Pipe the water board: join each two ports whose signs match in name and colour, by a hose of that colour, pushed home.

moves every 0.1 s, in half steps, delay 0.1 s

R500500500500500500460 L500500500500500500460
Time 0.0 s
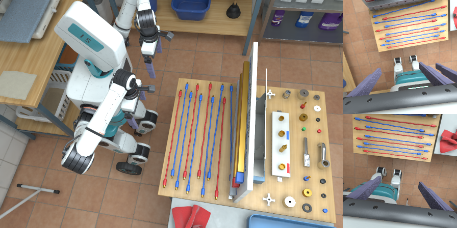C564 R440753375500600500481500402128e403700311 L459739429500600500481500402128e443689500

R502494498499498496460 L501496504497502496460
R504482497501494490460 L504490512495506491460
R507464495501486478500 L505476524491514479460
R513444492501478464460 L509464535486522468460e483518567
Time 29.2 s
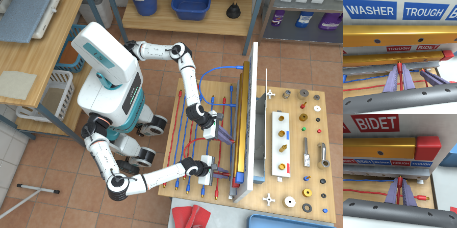C564 R536825322565576503484517403016e423755297 L541798356561576477484483403016e487744445

hold
L520498501488498498500
L529498502476498499500
L537496505469498498500
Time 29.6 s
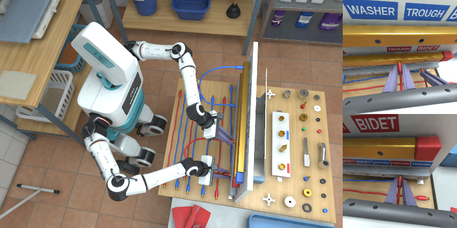C564 R536825322566575503484518403016e423755297 L541798355561575474484480403016e488744447

R512498496497502496500 L543496506469496498500
R517498494488502498500 L545496506487494494500
R523496491478500499500 L547496506507494489500
R529496490471500498500 L549496506521494487500
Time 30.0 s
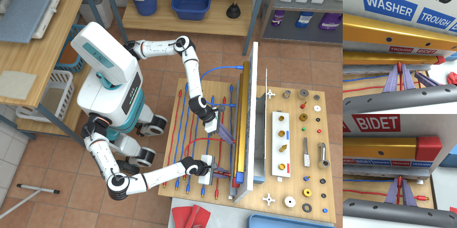C564 R536825322565576500483514402016e425754298 L542798355558571461484463408016e491746455

R535494487469500496500 L549496506524494487500
R537494487485500494500 L547496506510494487500
R539492487507502489500 L545496506491494491500
R535492487521502487500 L545496506485496494500
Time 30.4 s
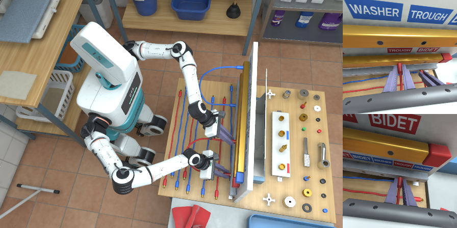C564 R537825322564576488484497401016e430752302 L543798355561574472484477404016e488745448

R534492485524502487500e484516484
R534492485511502489500e497506496 L543496504505494489500
R537492487491502491500e511494511 L541496505515494488500
R537492487485502492500 L531498504515496490500
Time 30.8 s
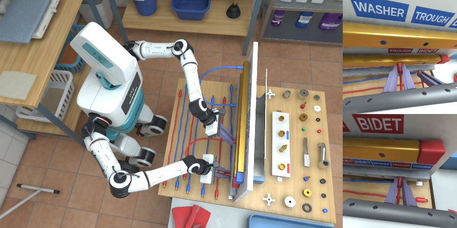C564 R538825322565576498484512402016e427754299 L543798355560574469483473405016e489746450

L520498501511498492500
R537492487503502490500 L508500501505498495500
R535494487513502488500 L500500498502500500500
R525494491515502488500 L498500498
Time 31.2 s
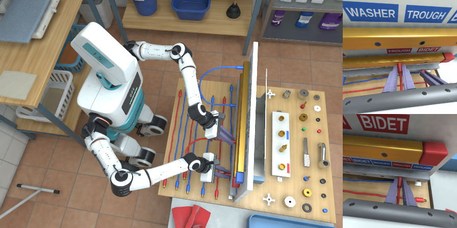C564 R538825322564577496483508402016e427753300 L543798355562575476484482403016e487745445

R515496494511500491500
R506498497505500495500
R498500500502500498500
R496500503
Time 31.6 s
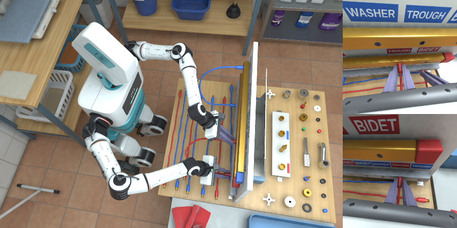C564 R538825322565576502484517403016e425755298 L543798355561575476484482403016e487745445

hold
hold
R494500503502500502512 L498500500502500500512
hold
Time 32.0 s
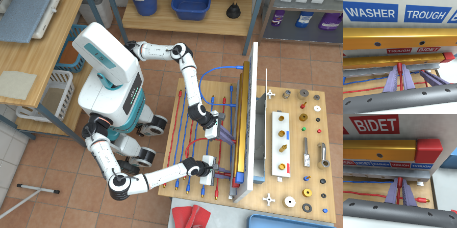C564 R538825322566575502484517403016e424755298 L543798355561575476484482403016e487745445

L498500500500500500500
hold
hold
hold
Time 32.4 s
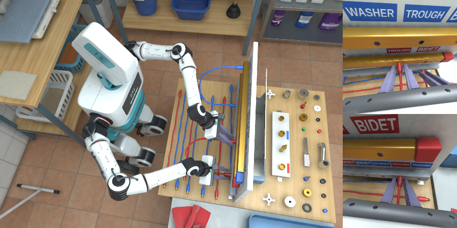C564 R537825322566575503484518403028e424755297 L542798355561575476484482403028e487745445

hold
L500500500
R498498498 L498498500
R494494499 L494494501
R484480500 L484482504
R470462500 L473468510
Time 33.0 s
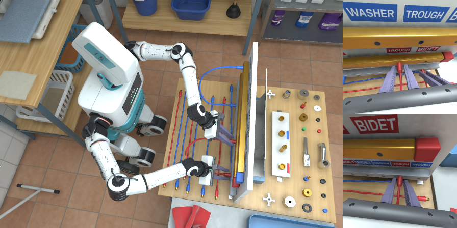C564 R536825322565576503484518403028e423754297 L542797355561575476484483403028e487744445

R454448504 L465460513500498500500
R444444507498504500500 L460458515500496500500
R442456506498514502500e459466493 L457472526502486502500
R442478502499528504500 L456492548503472504500
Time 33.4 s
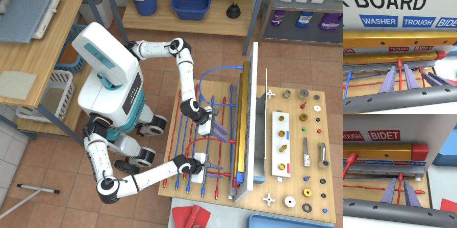C564 R527815323566575501482517403028e414750294 L535789358562575477485482403028e485738448

R439500496499540506500 L453514569503460506500
R438516490499548506500 L451532587505450507500
R438524490499552506500 L450546595505446507500
R438530490499552506500 L450552599505446505500
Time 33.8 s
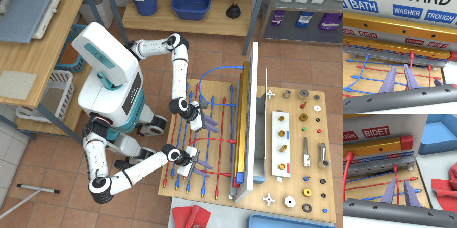C564 R513813322561577482455515412028e410745294 L524791372563578497514484402028e483733450

R438530490499552506500 L451554603503448506500
R436530490499550506500 L453558603503450508500
R436530490499550506500e533488524 L455562603503450510500e513508519
R436532492499550506500 L455562601503450508500
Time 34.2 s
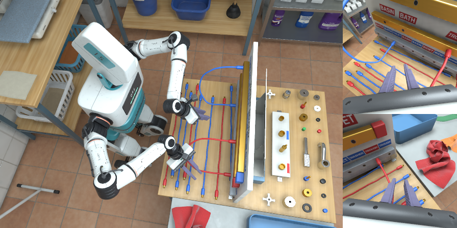C564 R499819320546579460424512436028e416743298 L513803395556580522551487415028e485734453

R439528496497550506500 L457562600505450507500e515514520
R441528498497550506500 L459564600507448507500e508504517
R444528501497552506500 L463564600507446507500e509506519
R446526503495554509500 L464562597509448505500
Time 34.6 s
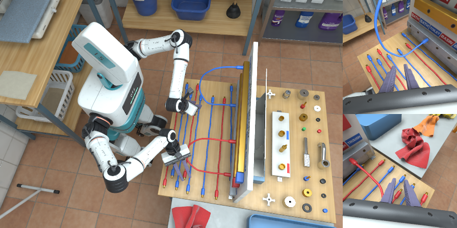C564 R485826319524580445405507469028e425741303 L504817417539581543580493440028e487735458

R458522503495552509500 L470560591511450505500
R470520502493546507500 L476554580511454505500
R482518500495534505500 L483542559508466503500
R496514499496520503500 L492524531506482501500
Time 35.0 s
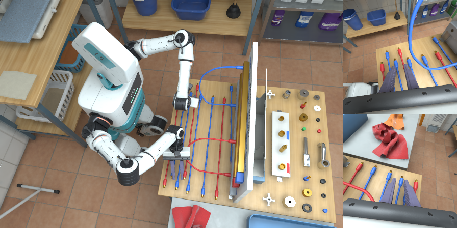C564 R476831319496578437400501507028e435745310 L497830437517578560597499474028e491741463

R501508496 L496508513504492499500
R502502498500502500500
L500500500
R500500500
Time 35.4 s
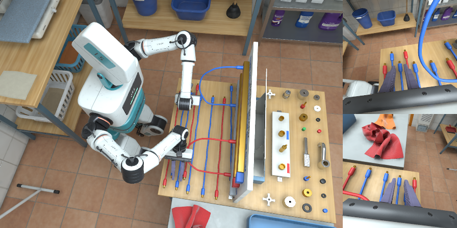C564 R475833319489576436401500517028e438747312 L496833442511576564599499484028e492744464

hold
R499506496 L500506502
R499514492 L501514508
R498526488 L502526514500500502500
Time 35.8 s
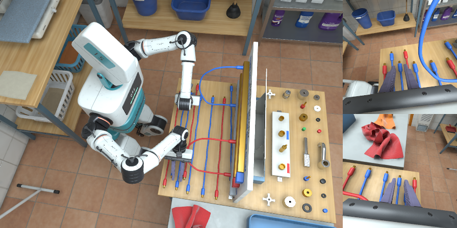C564 R475834318489577437401500517028e438747312 L496834442511576563599499483028e493744464

R498538482500498502500 L502538516
R498540482 L502538516
R499534490 L501530510
R499522496 L501522504
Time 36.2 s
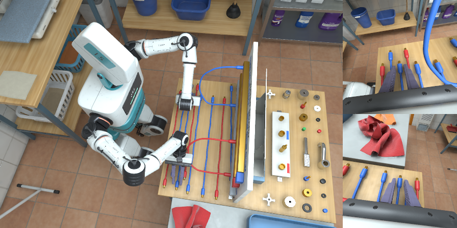C564 R474842315489576437401499516028e438751310 L496842446510576564599500483028e494748465

R500514498 L500512502
L500506500
R500502500 L500502500
hold
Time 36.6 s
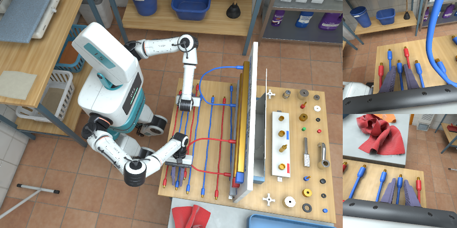C564 R474844314489576436401499516028e439753310 L496844446511576564599500483028e495750464

R500500500500500500472 L500500500498500500472
hold
L500500500500500500500
hold
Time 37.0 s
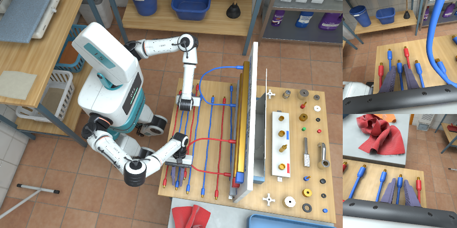C564 R474845314489576436401499516028e439753310 L496845446510577563599500483024e495750465

hold
hold
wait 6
R500490500e498490502 L500490500
R500476500e492480499 L500476500
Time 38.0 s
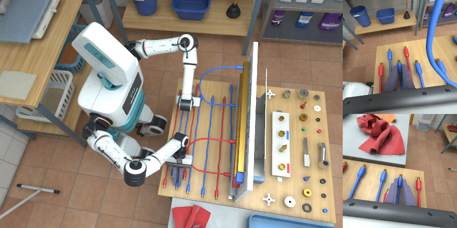C564 R474845314489576436401499516015e439753310 L496845446510577563599500483015e495750465

R500452500e483470496 L500452500
R502430498502498500500e475460493 L500434500498502500500
R509410493502488500500 L501436492494510497500
R518400486502478500500 L502448482489520493500
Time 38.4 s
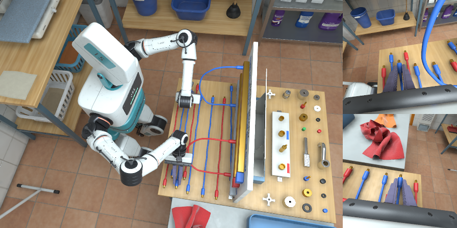C564 R475834314490577437401500515015e435747309 L496835446511578562598500482015e493744468

R530400484502466500500 L505470465482532488500
R540400483500456500500 L509488446478542485500
R549406488500452500500 L513498430476546483500e488478498
R554414495500450500500 L517502417474546483500e489484493
